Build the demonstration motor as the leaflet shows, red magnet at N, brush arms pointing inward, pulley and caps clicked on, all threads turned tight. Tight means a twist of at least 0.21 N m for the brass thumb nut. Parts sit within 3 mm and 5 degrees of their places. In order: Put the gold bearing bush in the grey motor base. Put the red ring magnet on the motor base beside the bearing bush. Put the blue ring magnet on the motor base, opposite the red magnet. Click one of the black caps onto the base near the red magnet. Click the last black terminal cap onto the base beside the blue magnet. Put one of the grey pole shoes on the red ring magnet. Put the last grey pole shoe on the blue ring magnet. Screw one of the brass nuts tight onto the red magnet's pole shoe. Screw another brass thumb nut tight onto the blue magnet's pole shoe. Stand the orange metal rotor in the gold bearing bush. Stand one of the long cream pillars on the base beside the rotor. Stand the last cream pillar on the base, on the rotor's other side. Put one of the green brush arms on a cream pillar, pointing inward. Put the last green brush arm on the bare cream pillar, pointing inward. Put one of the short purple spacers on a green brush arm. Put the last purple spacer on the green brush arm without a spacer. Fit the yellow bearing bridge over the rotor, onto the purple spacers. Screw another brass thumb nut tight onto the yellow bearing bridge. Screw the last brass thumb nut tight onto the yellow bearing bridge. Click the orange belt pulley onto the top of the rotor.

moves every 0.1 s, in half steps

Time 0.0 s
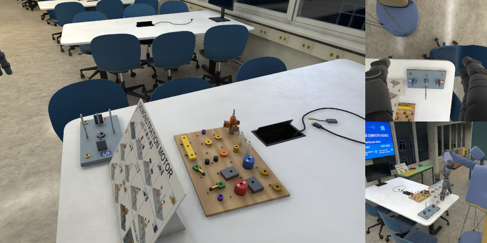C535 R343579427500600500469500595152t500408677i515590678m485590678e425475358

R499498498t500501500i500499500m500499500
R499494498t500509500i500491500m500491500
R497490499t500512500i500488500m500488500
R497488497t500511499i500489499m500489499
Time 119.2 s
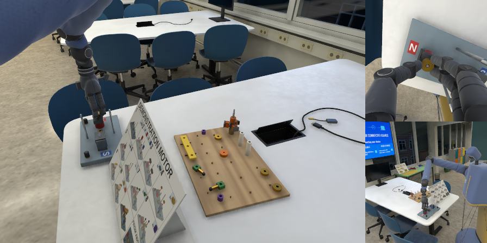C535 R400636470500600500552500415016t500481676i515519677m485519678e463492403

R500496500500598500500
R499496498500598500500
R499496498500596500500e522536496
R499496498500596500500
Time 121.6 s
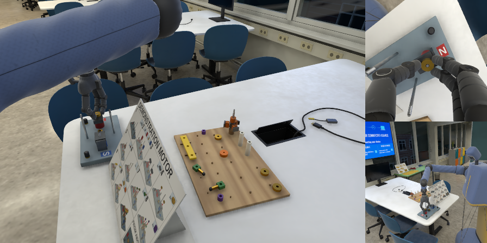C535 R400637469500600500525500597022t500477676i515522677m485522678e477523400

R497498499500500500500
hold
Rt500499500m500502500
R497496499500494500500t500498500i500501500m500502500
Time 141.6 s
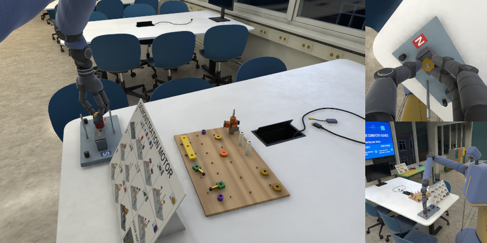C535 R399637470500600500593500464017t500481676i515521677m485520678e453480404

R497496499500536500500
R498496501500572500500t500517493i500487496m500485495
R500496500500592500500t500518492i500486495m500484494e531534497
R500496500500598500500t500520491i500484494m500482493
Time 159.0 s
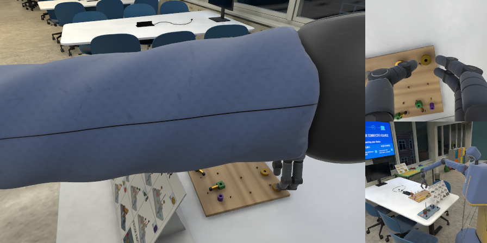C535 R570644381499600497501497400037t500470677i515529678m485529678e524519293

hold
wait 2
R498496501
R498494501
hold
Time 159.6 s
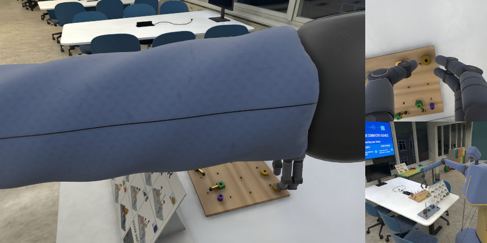C535 R570644381499600497501497400037t500470677i515529678m485529678e524519293

hold
hold
R496510502499506498500
R495524503499512498500
R494532501500512500500
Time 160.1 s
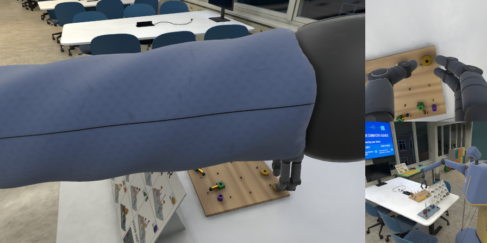C535 R570647382500600496497496400037t500470677i515529678m485529678e525520294

R497534497500510500500t500504500i500496500m500495500
R497526499t500512500i500488500m500488500
R497518499t500512500i500488500m500488500
R497506499t500502499i500498499m500498499e503522505
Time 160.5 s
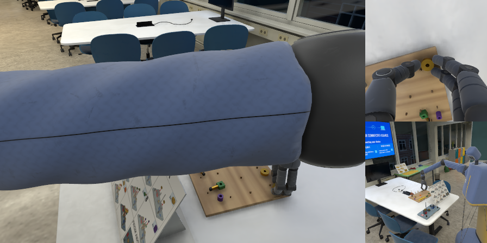C535 R570653382500600496493496400021t500478677i515522679m485521679e525523295

R497502497500502500500t500505498i500496498m500496498e503526501
Rt500511495i500492496m500492496
R497502499500500500500t500515495i500489496m500489496
hold
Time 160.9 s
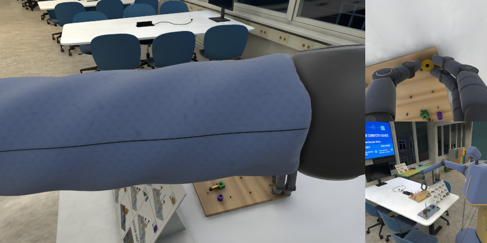C535 R570653382499600497492497400019t500479675i515521677m485520677e525526294

Ri500489497m500490497
R497498497
R497488497
R497476497
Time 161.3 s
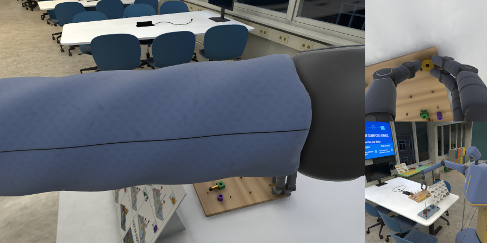C535 R570653382499600497492497400018t500479676i515521678m485520677e525526294

R494460505500496500500
R487448515500492500500
R475440531500484500500
R461438549497478499500
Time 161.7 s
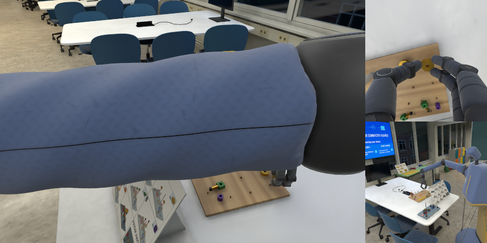C535 R568644385500600497498497400018t500479676i515521678m485520677e525522294

R445440567497474499500
R435448574498474501500e494470558
R427454575500474500500e493470556
R423458573500476500500e493476556
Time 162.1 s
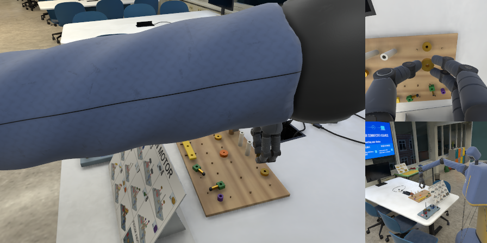C535 R556633400501600496517496402018t500479676i515521678m485520677e524515303

R419460572501476502500e492480559
R415464570501476502500e490480560
R410468568500476500500
R408470562500476500500
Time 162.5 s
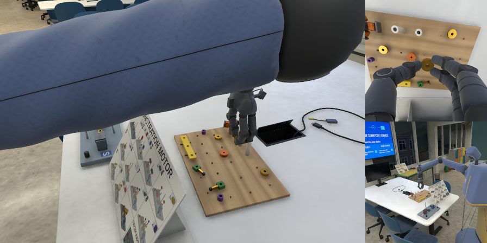C535 R538626415501600497534496406018t500479676i515521678m485520677e522510314

R404472559500476500500
R402474556501476502500
R397476554501476502500e479466560
R397478549500476500500e473450561
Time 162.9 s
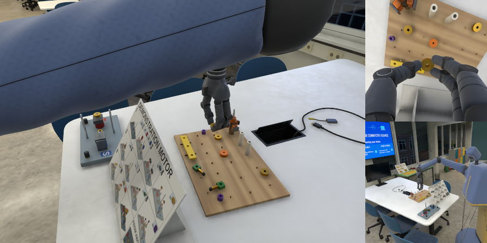C535 R518622427502600497550496413018t500479676i515521678m485520677e518505325

R395476544500476500500e474460558
R394480538501476502500e479480551
R392482534501476502500
R391484530501478502500
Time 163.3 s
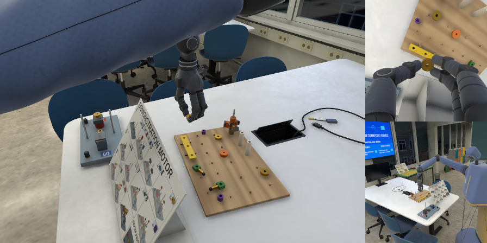C535 R497618436503600498564496424018t500479676i515521678m485520677e513498336

R387486528499478503500
R387488523498476501500e477486550
R387490517500476500500e476486548
R385490513501476502500e474488549
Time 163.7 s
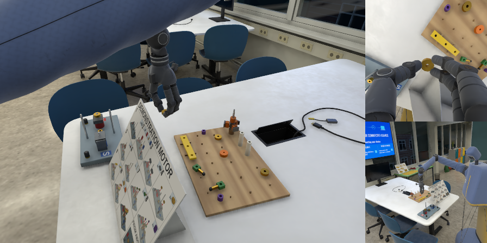C535 R473616441503600498577496436018t500479676i515521678m485520677e508494347

R386494506501476502500
R384496502501476502500
R385500498500476500500
R383502494498476501500
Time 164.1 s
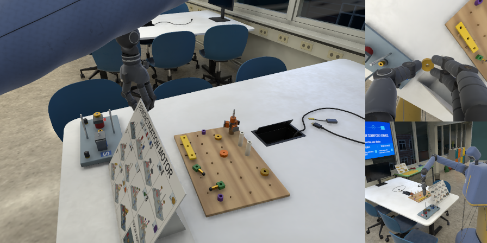C535 R450615442504600499587496450018t500479676i515521678m485520677e502492358

R384506487499476503500e469496552
R387510484501474502500
R389518478501474502500
R396528475500474500500
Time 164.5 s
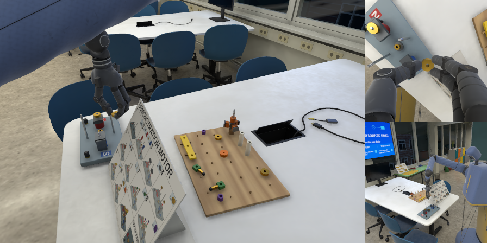C535 R427618439504600499594496467018t500479676i515521678m485520677e495491370

R412536476498474501500
R432540481499478503500
R458540486501484502500e491526524
R481534491501492502500e494524516
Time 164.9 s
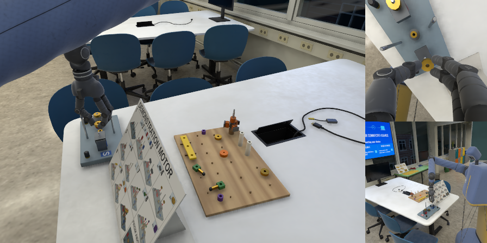C535 R412627435504600500598496482018t500479676i515521678m485520677e489495379

R491520495500496500500
hold
hold
hold
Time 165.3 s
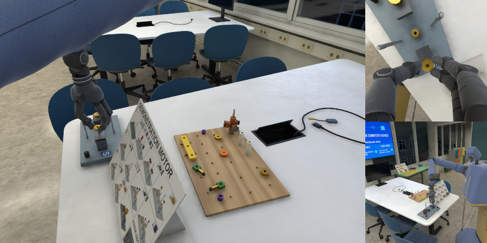C535 R412629434503600500599497484018t500479676i515521678m485520677e489497381

hold
hold
R497498497
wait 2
R497498499
hold
R497500499
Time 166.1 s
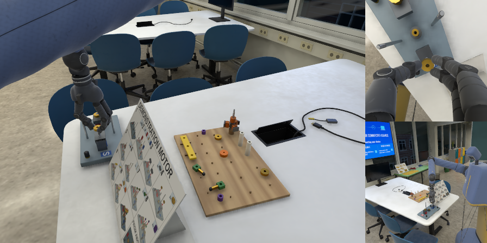C535 R411630434503600500599497484018t500479676i515521678m485520677e489497381

R498508501
R498516501503500501500
R498514501
R499508498
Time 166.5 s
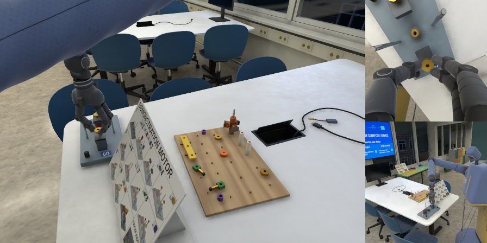C535 R412633434503600501599497484018t500479676i515521678m485520677e490499381

R497504499
R497506499
hold
hold
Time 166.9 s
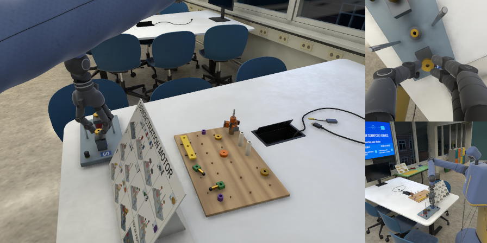C535 R412634434503600501599497484018t500479676i515521678m485520677e490500381

hold
R499506498499500503500t500515494i500486495m500488496
R500514500499506507500t500517493i500485494m500486495
R500514500499540507500t500519492i500483494m500485495
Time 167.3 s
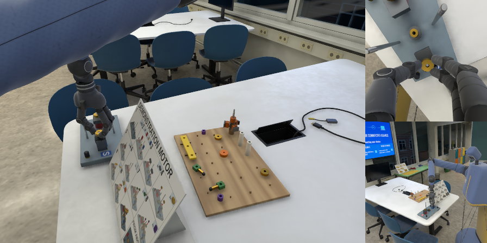C535 R412636434500600500598500479017t500479676i515520677m485519677e492502380

R498504501499576503500e511522495
R498500501500596500500i500485495
R498500501500598500500
R500500500500598500500e513524494
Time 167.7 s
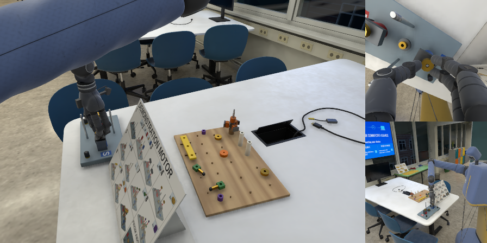C535 R412636435499600500564500424017t500479676i515519677m485519677e493507379

R500500500500600500500
R500500500500602500500e509520496
R500500500500600500500
R500500500500598500500
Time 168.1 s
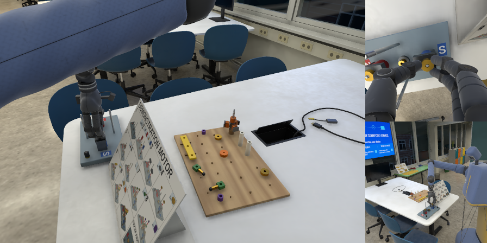C535 R413636435500600499497499400017t500479676i515519677m485519677e495510379

R502500499500598500500e510522493
R501500497502598499500
R501500497502598499500
R501500497500600500500e510520493
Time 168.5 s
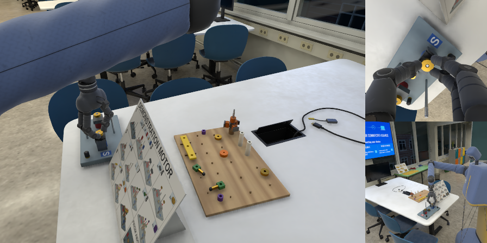C535 R413636435499600500433500426017t500480676i515519677m485519677e497514378

R501500497500600500500
R501500497500598500500
R498500496500598500500e508516494
R498500496500600500500
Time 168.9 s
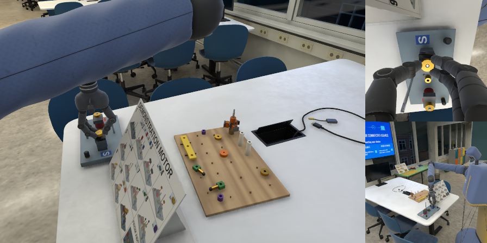C535 R413636434499600500401499487017t500480676i515519677m485519677e498518377

R498500496499600498500
R498500496500598500500e497486499
R498500496500594500500e494472501
R498500496500596500500
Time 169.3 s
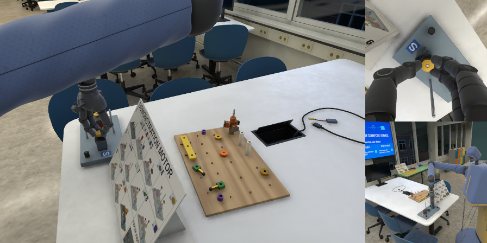C535 R413636434499600500416499554017t500480676i515519677m485519677e497515377

R497500497498596501500t500515494i500488496m500488496e504514498
R497500497498598501500t500506498i500495499m500496499
R497500497500598500500t500499500i500501500m500501500
R497500497500598500500t500498500i500502500m500502500e504518498
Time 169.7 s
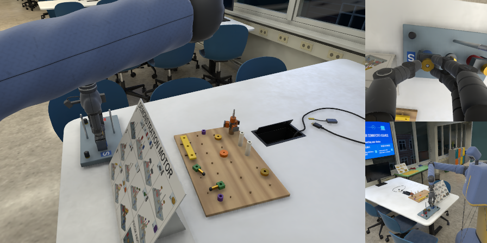C535 R413636433499600500472500596020t500478676i515521678m485521678e498519377

R497500497500594500500t500497500i500503500m500503500
R496500500499562498500t500496500i500503500m500503500
R497498499499526498500
Rt500499500
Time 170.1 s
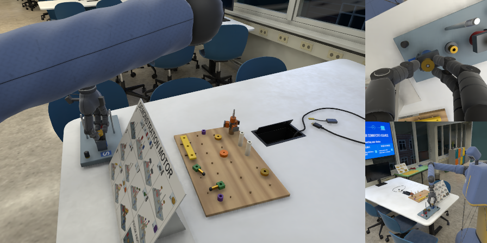C535 R413636433500600500509500600027t500475676i515524678m485524678e498520377

R497496499500500500500t500499500i500501500m500501500
Rm500501500
Rm500501500
R498498501500482500500t500499500i500501500m500501500
R498496501500444500500e499494498
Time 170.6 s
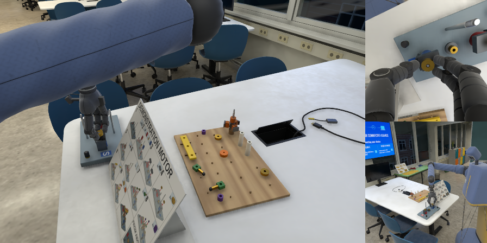C535 R413636433500600500504500600029t500474676i515525678m485525678e498520377

R499496503500414500500m500501500
R499496503500402500500e497486499
R498498501500402500500
R500496500502402499500t500499501e498484496
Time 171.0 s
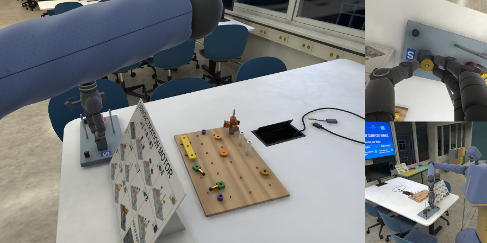C535 R413636434499600500442500581030t500473676i515526678m485526678e497517377

R500498500502402499500
R498496501499402498500
R498498501499402498500e495484503
R497498503500400500500
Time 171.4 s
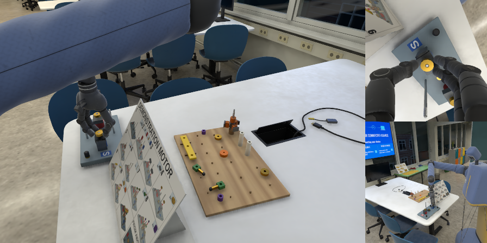C535 R413636434500600500403500523031t500472677i515526678m485526678e496514378

R497498503500400500500
R498498501502400499500e496484500
R498496501502400499500
R496496502501400497500
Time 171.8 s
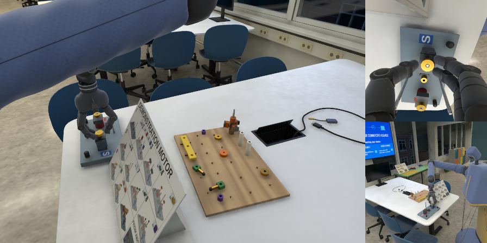C535 R413636435499600500412499453031t500472677i515526678m485526678e495510378

R496498500499400498500e495484503
R496498500500400500500
R496496502500400500500
R496498500500402500500e491486504
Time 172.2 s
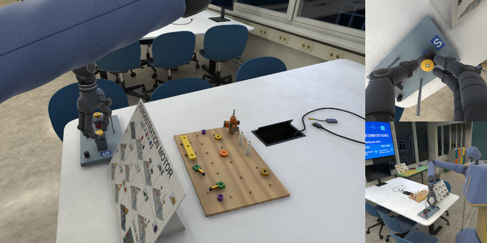C535 R413636435499600500465500406031t500472677i515526678m485526678e494506379

R494498501499402498500
R495498498502400499500
R495498498502402499500e497480497
R497496497500402500500
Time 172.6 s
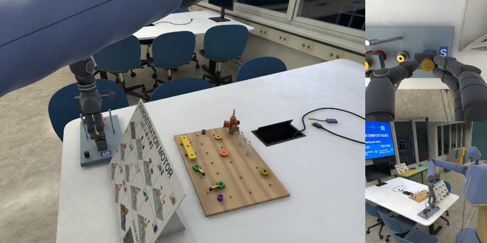C535 R412636435500600500535500406031t500472677i515526678m485526678e492502380

R496496500499400498500
R496498500500400500500e494484501
R497498497500400500500
R498496496500402500500
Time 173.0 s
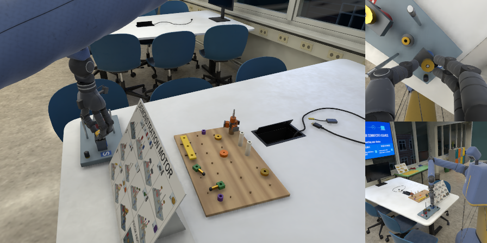C535 R412636435500600500588500453031t500472677i515526678m485526678e489497381

R497498495500402500500e493484499
R498498496502402499500
R497496497502400499500
R498498496499400498500e490482502
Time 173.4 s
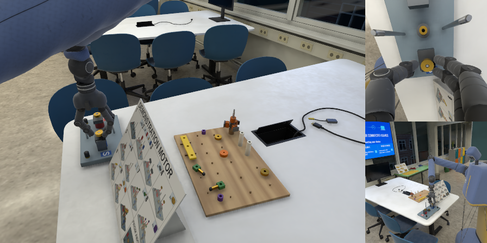C535 R412636434500600500597500523031t500472677i515526678m485526678e487494381

R499498498499408498500t500506500i500495500m500495500
R497496499500424500500
R499496498500446500500t500506500m500495500
R499498498500474500500t500501500i500495500m500495500
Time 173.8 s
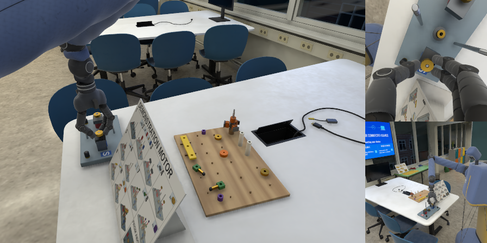C535 R412636434500600500570500571022t500477677i515522678m485522678e486490381

R497498499500492500500t500505498i500498499m500498499
Rt500515494i500491497m500491497
Rt500524489i500484493m500484493
Rt500527487i500480492m500481492
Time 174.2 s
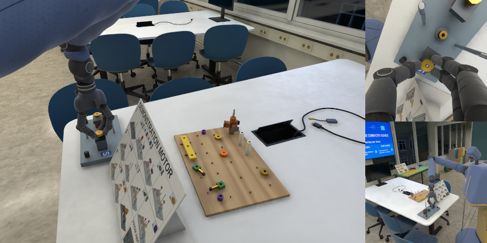C535 R412636434499600500568500574018t500479676i515520677m485520678e486490381

hold
R498496501500518500500m500481493e502500499
R498496501500556500500
R498496501500586500500
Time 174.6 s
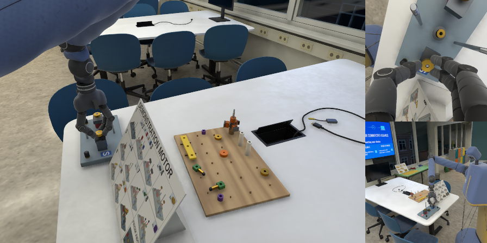C535 R412636434500600500579500561016t500480676i515518677m485519677e486491381

R498498501500598500500e514524496
R498498501500598500500
R496496502500598500500
R498498501500598500500e515522495
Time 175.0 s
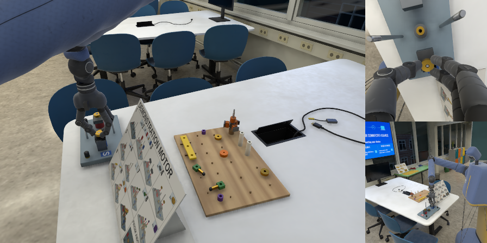C535 R412636434500600500600500495016t500480676i515519677m485519677e488495381

R498498501500598500500
R498496501500598500500
R498498501501598502500e515524493
R500498500501598502500
